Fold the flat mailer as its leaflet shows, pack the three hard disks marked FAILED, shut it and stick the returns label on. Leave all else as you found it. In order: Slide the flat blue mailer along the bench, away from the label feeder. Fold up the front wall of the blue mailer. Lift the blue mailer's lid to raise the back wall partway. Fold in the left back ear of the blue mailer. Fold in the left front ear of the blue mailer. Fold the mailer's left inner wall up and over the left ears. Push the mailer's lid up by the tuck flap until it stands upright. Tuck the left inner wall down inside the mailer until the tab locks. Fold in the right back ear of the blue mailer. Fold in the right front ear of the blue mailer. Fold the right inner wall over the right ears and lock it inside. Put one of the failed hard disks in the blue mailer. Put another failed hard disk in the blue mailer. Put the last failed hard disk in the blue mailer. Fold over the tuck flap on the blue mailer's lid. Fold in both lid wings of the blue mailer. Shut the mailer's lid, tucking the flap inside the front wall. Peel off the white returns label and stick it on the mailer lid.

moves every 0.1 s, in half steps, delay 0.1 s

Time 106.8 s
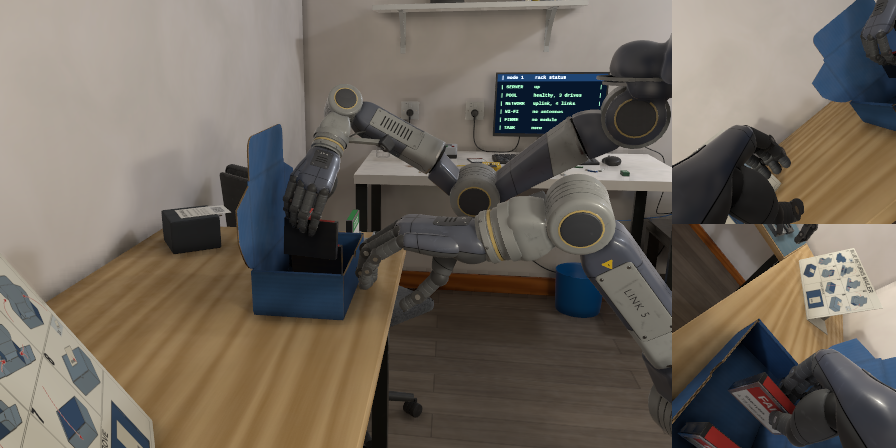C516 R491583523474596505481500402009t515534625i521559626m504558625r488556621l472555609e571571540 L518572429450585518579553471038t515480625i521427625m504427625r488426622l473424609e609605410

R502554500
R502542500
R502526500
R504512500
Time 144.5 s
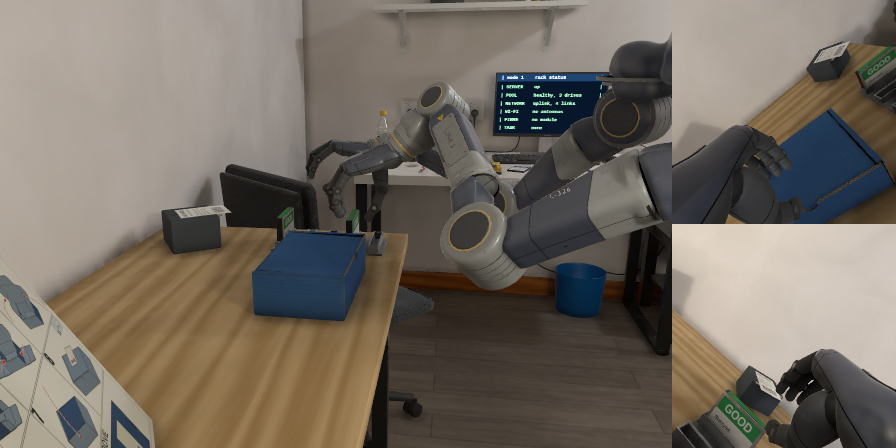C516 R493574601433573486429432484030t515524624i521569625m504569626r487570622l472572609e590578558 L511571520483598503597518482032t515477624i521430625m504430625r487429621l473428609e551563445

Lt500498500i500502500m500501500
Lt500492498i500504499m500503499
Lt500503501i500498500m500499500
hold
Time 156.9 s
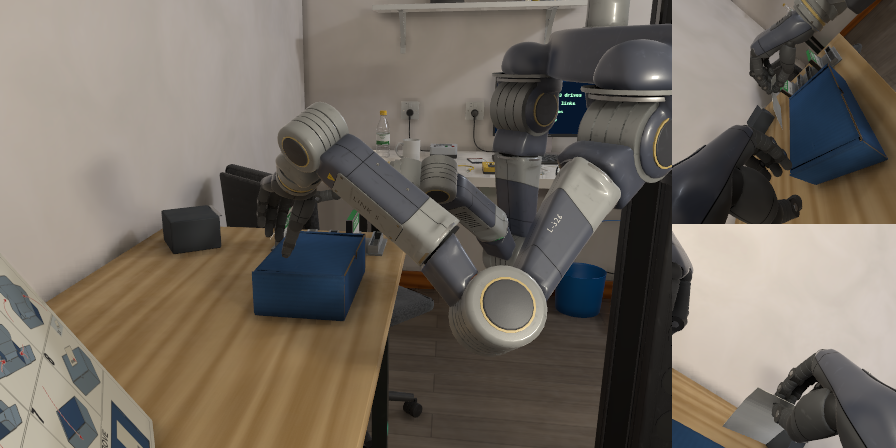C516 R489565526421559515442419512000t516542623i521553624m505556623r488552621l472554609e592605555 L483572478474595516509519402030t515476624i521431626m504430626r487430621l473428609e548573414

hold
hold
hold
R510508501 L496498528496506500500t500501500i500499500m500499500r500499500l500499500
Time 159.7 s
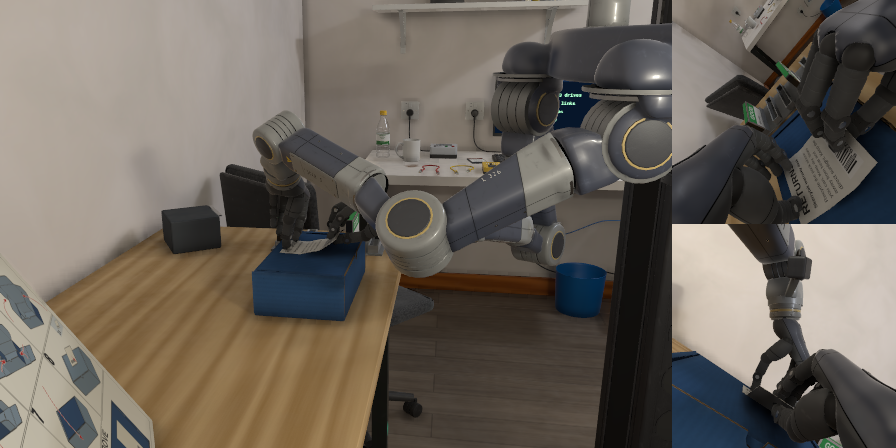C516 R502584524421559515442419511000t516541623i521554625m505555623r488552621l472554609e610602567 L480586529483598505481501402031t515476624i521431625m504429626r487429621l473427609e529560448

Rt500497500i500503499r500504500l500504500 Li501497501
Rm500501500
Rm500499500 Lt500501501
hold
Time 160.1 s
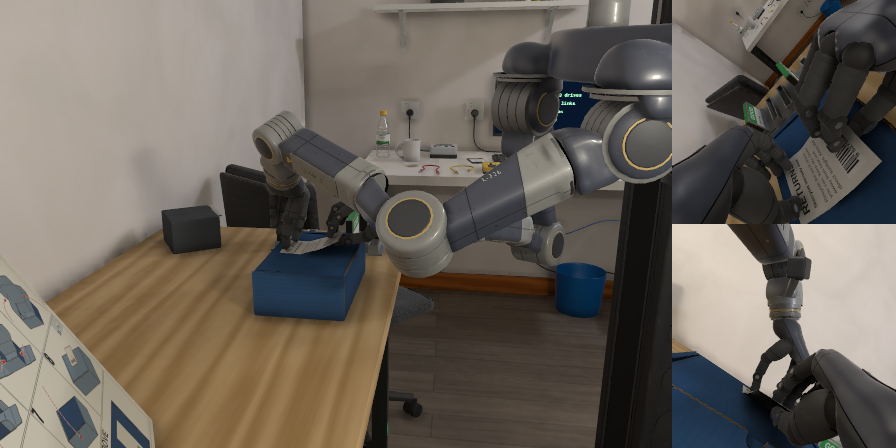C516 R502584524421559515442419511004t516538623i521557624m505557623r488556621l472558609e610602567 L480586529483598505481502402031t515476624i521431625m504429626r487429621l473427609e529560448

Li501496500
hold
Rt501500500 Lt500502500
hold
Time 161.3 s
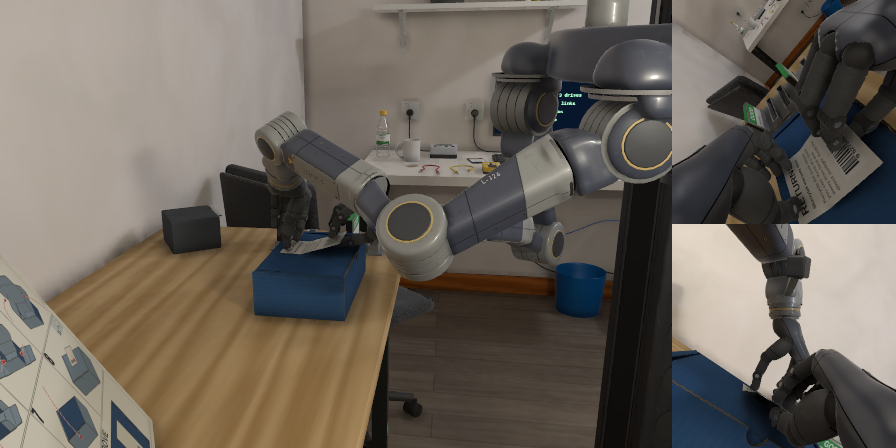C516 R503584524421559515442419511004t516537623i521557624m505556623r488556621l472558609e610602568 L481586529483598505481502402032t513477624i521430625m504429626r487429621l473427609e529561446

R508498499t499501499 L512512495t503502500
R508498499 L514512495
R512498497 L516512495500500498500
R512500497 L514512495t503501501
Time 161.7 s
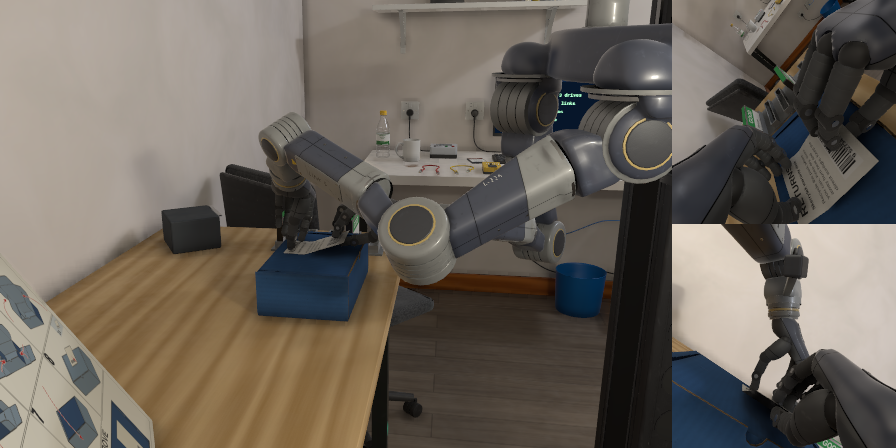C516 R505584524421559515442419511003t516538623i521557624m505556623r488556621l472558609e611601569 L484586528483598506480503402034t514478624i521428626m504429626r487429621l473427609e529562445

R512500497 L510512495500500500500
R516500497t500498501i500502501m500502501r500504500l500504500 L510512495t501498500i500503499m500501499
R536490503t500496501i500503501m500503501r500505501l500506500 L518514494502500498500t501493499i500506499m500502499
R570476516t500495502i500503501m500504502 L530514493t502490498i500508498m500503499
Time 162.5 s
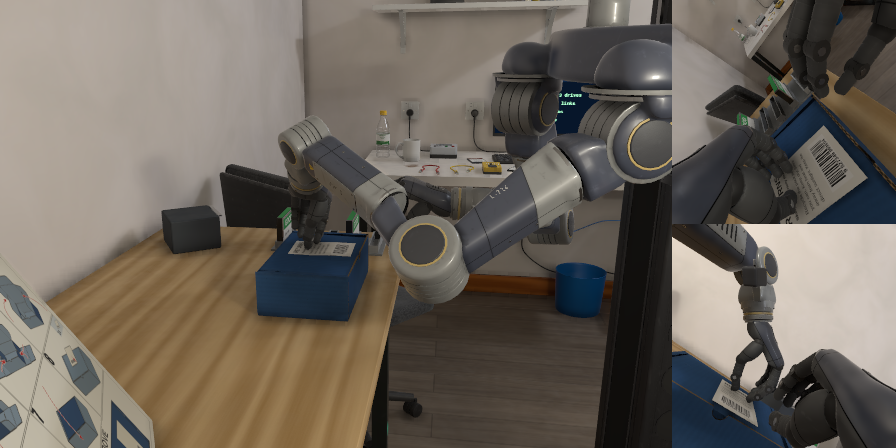C516 R523576530421559515442419511012t515533624i521560625m504560625r488561622l472564609e622594582 L492587526483598508480505402020t512468622i521436624m504432624r487429621l473427609e533567440

R534462565m500501500 L539510491t503505501i500498501
R517480531 L539510491m500501501
R504494506 L539510489t503505502
Rl501500500 L539510489t503505502i501498501
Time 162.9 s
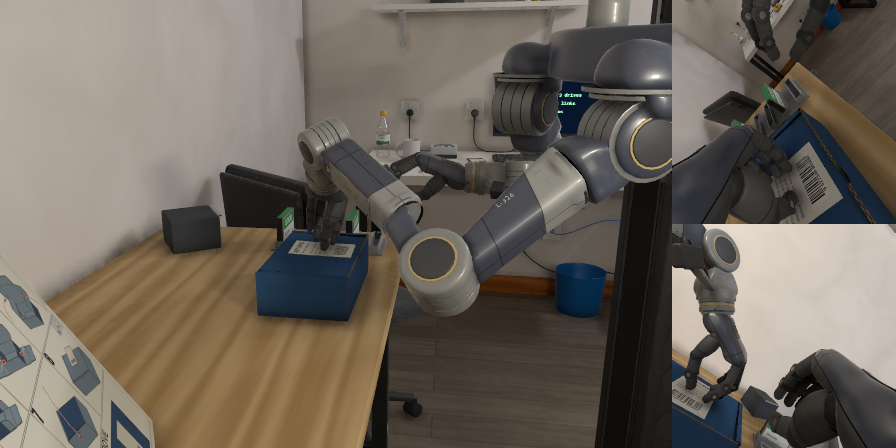C516 R531569544421559514442419511014t515533624i521561625m504561625r488562622l472564609e632580595 L500587525483598508480505402021t512470622i520435624m504433625r487437621l473435610e536572437

L533488481500496500500i501496501m500497500r500492500l500492500e508506479
L520446470506488499500t504504501
L508416451512480503500t502504500i500497500
L508422427512480503500
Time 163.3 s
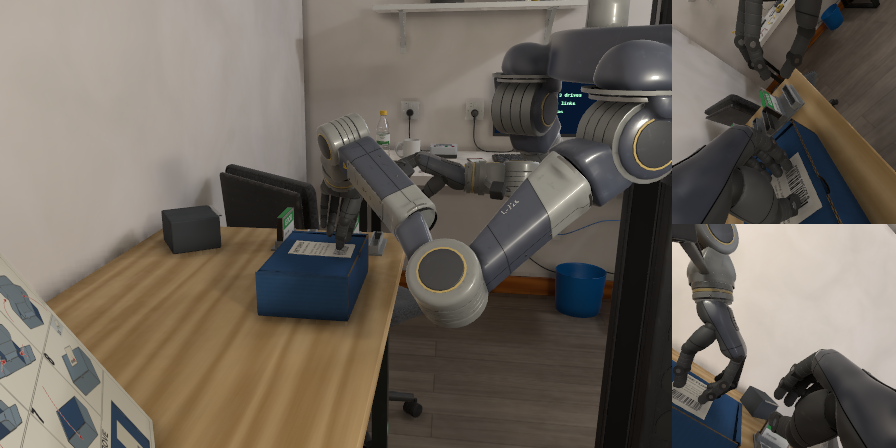C516 R530569544421559515442419511014t515533624i521561625m504561625r488562622l473564609e632581595 L505582522482598509484507401028t514474624i521431625m504431625r487431621l473429610e537572433

L510442409512480503500
R502500498 L509458399512480503500
L509468395512480503500e553524439
L511478393512478503500
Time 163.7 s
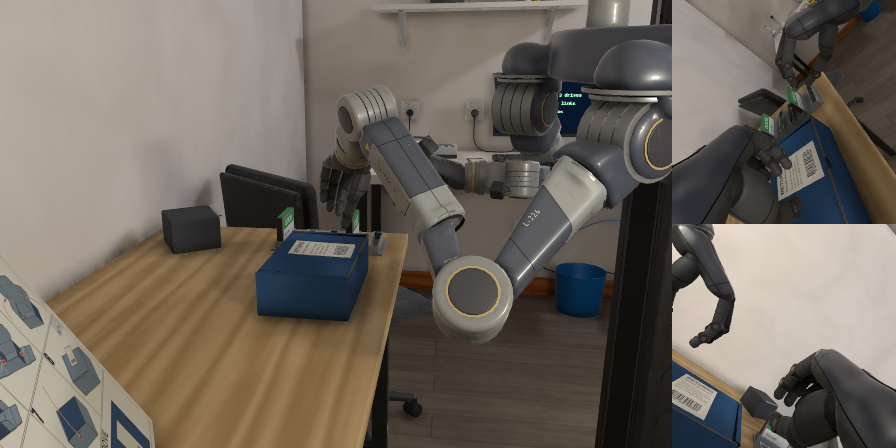C516 R530569544421559515442419511014t515533624i521561625m504561625r488562622l473564609e632581595 L506568503478596516500516401032t515477624i521430625m504430625r487429621l473427610e544575422

L511486391512478503500
L511490391512480503500
L509494415508486501500
L505498459502494500500
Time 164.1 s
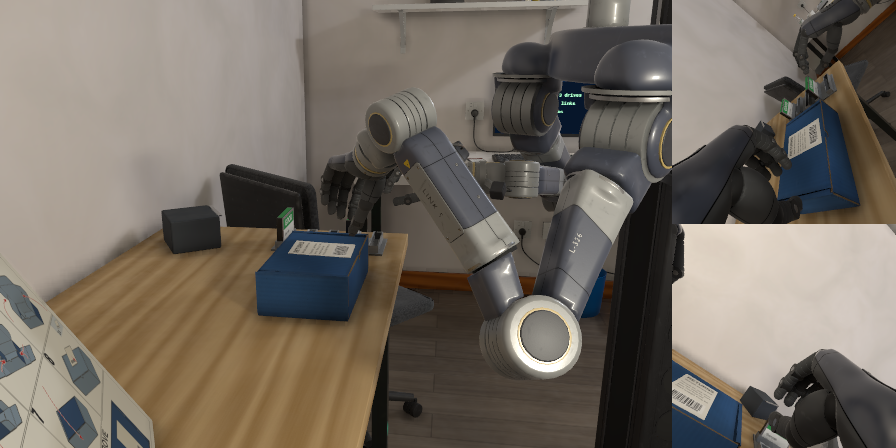C516 R530569543421559515442419511014t515533624i521561625m504561625r488562622l473564609e632581595 L508564477471593522517528405032t515477624i521430625m504430625r487429621l473427610e562584412

hold
hold
L502500502500500500500
hold
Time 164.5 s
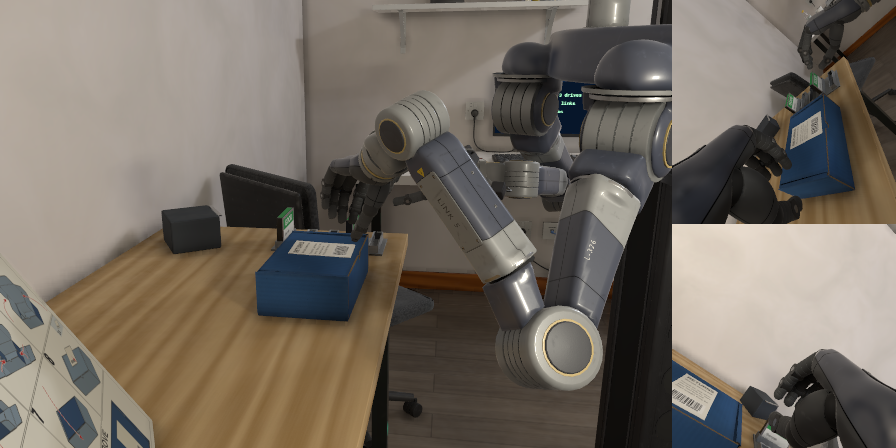C516 R530569544421559515442419511014t515533624i521561625m504561625r488562622l473564609e632581595 L508564474471593522518528406032t515477624i521430625m504430625r487429621l473427610e562584411

hold
hold
hold
R502500500
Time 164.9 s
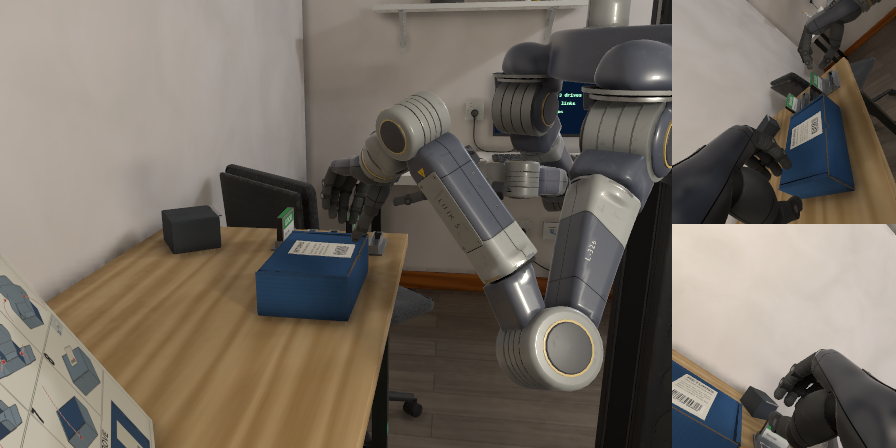C516 R530569543421559515442419511014t515533624i521561625m504561625r488562622l473564609e632581595 L508564474471593522518528406032t515477624i521430625m504430625r487429621l473427610e562584411

hold
hold
R502500500
hold
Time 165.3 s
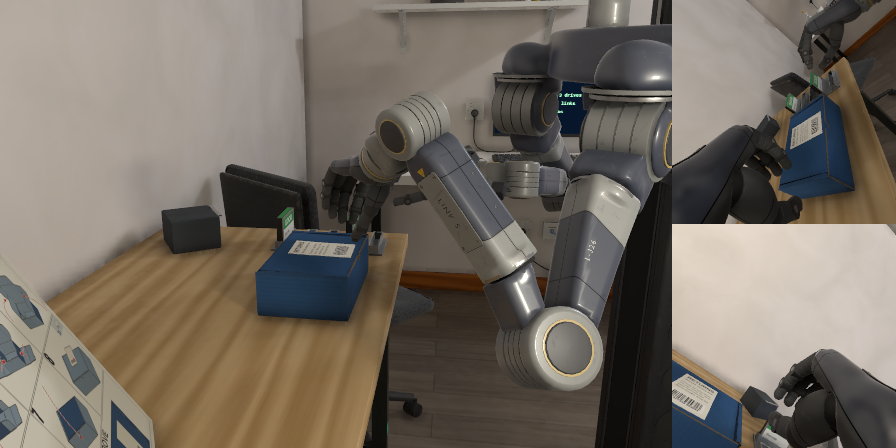C516 R530569543421559515442419511014t515533624i521561625m504561625r488562622l473564609e632581595 L508564474471593522518528406032t515477624i521430625m504430625r487429621l473427610e562584411

hold
hold
hold
hold
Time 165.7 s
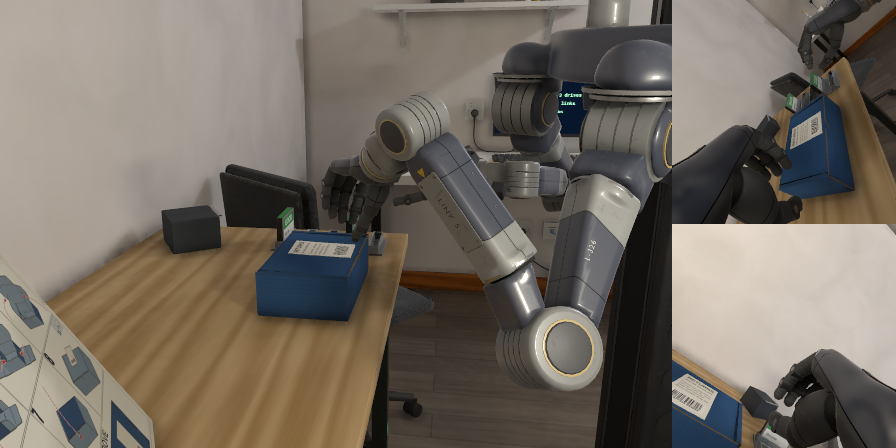C516 R530569543421559515442419511014t515533624i521561625m504561625r488562622l473564609e632581595 L508564474471593522518528406032t515477624i521430625m504430625r487429621l473427610e562584411

done
